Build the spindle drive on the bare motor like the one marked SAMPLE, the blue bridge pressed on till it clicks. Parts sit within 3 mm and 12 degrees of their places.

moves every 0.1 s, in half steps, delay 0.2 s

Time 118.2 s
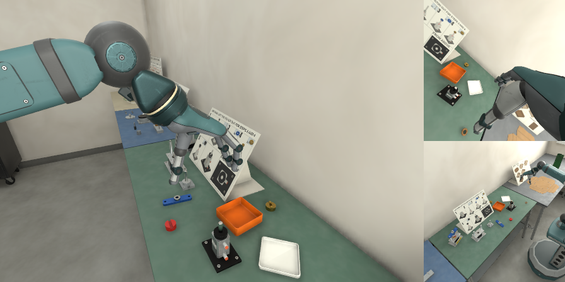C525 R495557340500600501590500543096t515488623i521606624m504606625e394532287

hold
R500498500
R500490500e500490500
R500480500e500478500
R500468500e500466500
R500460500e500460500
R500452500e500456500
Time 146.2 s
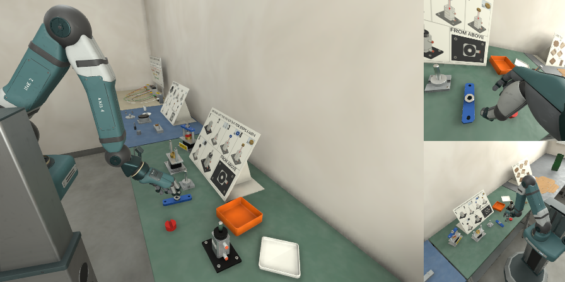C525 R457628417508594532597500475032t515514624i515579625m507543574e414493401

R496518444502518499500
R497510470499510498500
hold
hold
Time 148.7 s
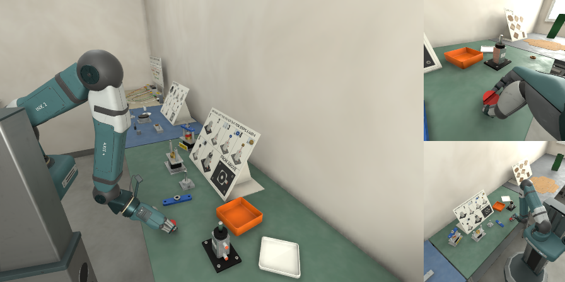C525 R460644394540581543574500432021t515521624i515570625m506543573e433517387

Rm500500497
Rm500500497
R500500500494494505500
R503498501485486511500m500501498
R506498504475474518500
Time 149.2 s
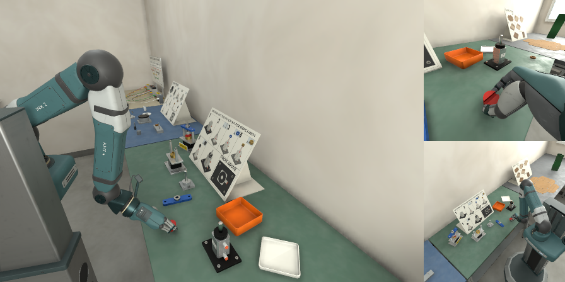C525 R460644394540581543574500432021t515521624i515570626m507544569e433516387

R507498506466464522500
R507498506462456522500
R507498506461452520500
R505498506461450516500
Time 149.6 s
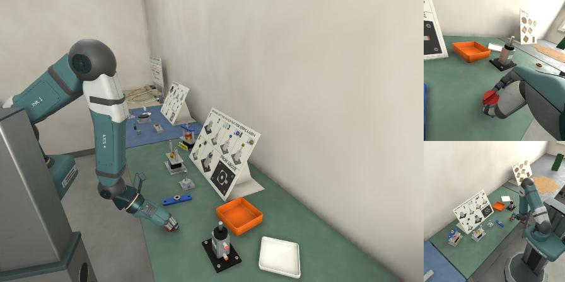C525 R460644394523591535584499446021t515521624i515570626m507544567e429510388

R503498507463448511500
R502500508466450507500
R502500508469456505500
R501500506477466502500
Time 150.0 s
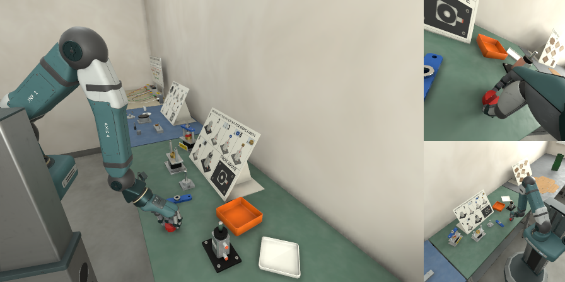C525 R461644394503599512598499479021t515521624i515570626m507544567e425504390

R500500504485478500500
R499500503493488499500
R501500502
hold
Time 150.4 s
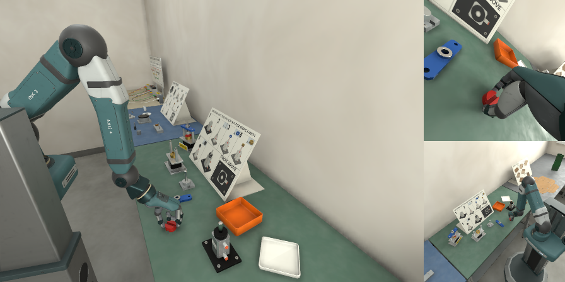C525 R461644395500600496600500503021t515521624i515570626m507544567e424503392

hold
Rt500505500
Rt500504500i501496499
Rt500503499m500499501
Rt500503499i501497499m500499502
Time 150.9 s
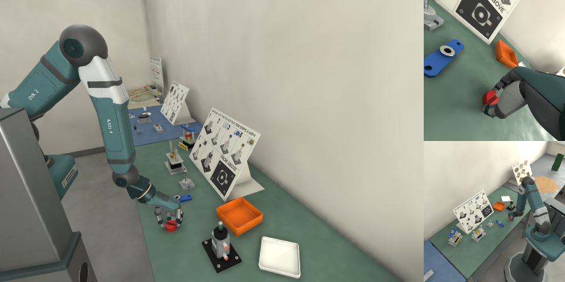C525 R461644395501600494600500507021t515521624i515570626m507544567e425503392

Rt500502500m500499503
Rt500502500i500498500
Rm500500502
hold
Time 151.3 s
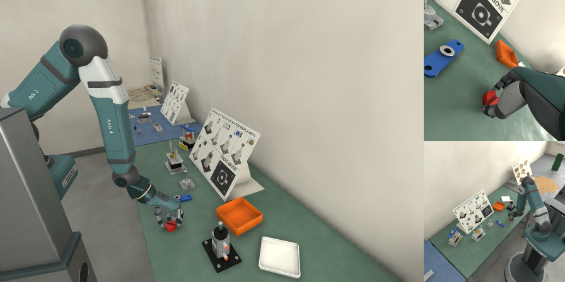C525 R461644395501600494600500507021t515520624i515570625m507543569e425503392

Rt500504499i500496499m500500502
Rt501509498i501492498m500500501
R500496500t501513497i501488497m500501498
R500478500t501514497i502487497m500500497
R499454503m500500497
R496430515500496500500i502487497m500500497
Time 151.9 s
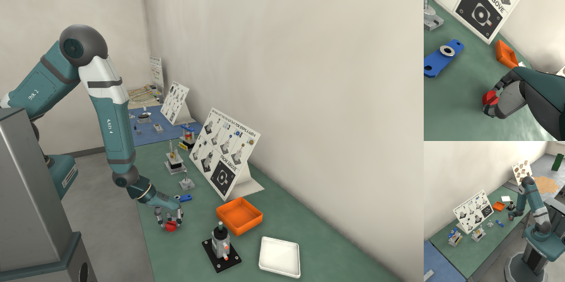C525 R461644395501600494600500507020t515522624i515570625m507543571e424503392

R494416534500490500500m500500497
R493424561500482500500m500500497
R489442585501478502500
R488460603501474502500m500501498
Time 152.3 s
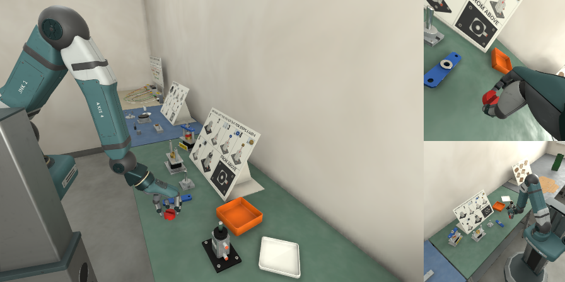C525 R460631398501600494600499510019t515522624i516570625m507544566e413492394

R486470612501470502500
R484474618503470501500
R485474619503470501500
R485474619503472501500
